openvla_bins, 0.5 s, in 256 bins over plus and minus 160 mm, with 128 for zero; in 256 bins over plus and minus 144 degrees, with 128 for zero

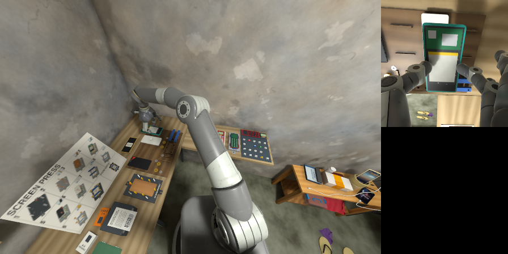R -284 2 922, 0 66 75, 22 -73 64, 45, tips 0 -35 176, 30 96 176, 0 33 178, -30 95 176. Base. Camera 832, 0 -67 -74

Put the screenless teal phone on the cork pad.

127 196 46 128 128 128 51 128 128 128 128 126 129 128 128 128 128 128 128 128 128 128
